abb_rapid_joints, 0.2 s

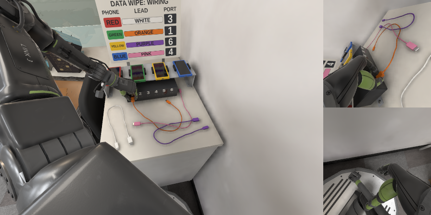R joints -17 3 -1 26 27 -1 65, 42 -219 411, 13 58 -81, 9 -82 -57, 96, tips 15 -12 123, 21 106 124, 4 106 125, -13 107 122, -28 104 102. L joints -30 122 -28 99 33 29 37, 381 467 924, 18 9 -98, -63 78 -4, 2, tips 20 -36 124, 15 -62 126, 7 -45 62, -10 -43 56, -22 -42 50. Torso joints 469. Base. Head 37 50. Camera 80 46 1433, 52 38 -77, 60 -80 0
T_ROB_R: MoveAbsJ [-17.1,2.7,-0.7,26.4,26.7,-0.5,65.1], vmax, fine, tool0;
T_ROB_R: g_MoveTo 96.0;
T_ROB_R: Set_thumb [15.0,-12.1,123.1];
T_ROB_R: Set_index [21.1,105.7,124.2];
T_ROB_R: Set_middle [4.0,106.4,125.3];
T_ROB_R: Set_ring [-12.5,106.7,121.6];
T_ROB_R: Set_little [-28.1,104.4,102.2];
T_ROB_L: MoveAbsJ [-30.0,121.7,-27.5,99.4,33.1,29.3,37.2], vmax, fine, tool0;
T_ROB_L: g_MoveTo 2.1;
T_ROB_L: Set_thumb [19.9,-36.2,123.9];
T_ROB_L: Set_index [15.2,-61.8,126.2];
T_ROB_L: Set_middle [6.9,-44.8,62.3];
T_ROB_L: Set_ring [-10.3,-43.3,55.9];
T_ROB_L: Set_little [-21.7,-42.0,50.2];
Set_torso [468.6];
Set_base [0.0,0.0,0.0];
Set_head [36.6,50.0];

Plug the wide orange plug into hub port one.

T_ROB_R: MoveAbsJ [-17.1,2.6,-0.2,26.6,26.4,-0.7,64.8], vmax, fine, tool0;
T_ROB_R: Set_thumb [14.9,-12.0,123.1];
T_ROB_R: Set_index [21.1,105.6,124.3];
T_ROB_R: Set_ring [-12.6,106.7,121.6];
T_ROB_L: MoveAbsJ [-30.7,121.7,-27.0,98.2,33.1,29.4,37.4], vmax, fine, tool0;
T_ROB_L: g_MoveTo 0.0;
T_ROB_L: Set_thumb [18.8,-69.0,107.5];
T_ROB_L: Set_index [22.7,-24.5,106.6];
T_ROB_L: Set_middle [6.9,-44.7,62.2];
T_ROB_L: Set_ring [-10.7,-42.8,55.6];
T_ROB_L: Set_little [-21.6,-41.9,50.8];
Set_base [0.1,0.1,0.0];
